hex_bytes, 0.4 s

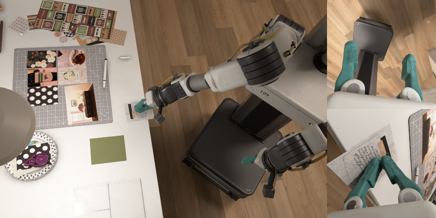R 56 947 447, -66 74 -11, -73 -67 -12, 0. L 395 786 201, 0 100 0, -81 0 58, 72. Camera 963, 14 89 43, 99 -15 0

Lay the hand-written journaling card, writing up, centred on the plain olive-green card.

7FB6A562B54F82E7FBFFF800800800800800800000
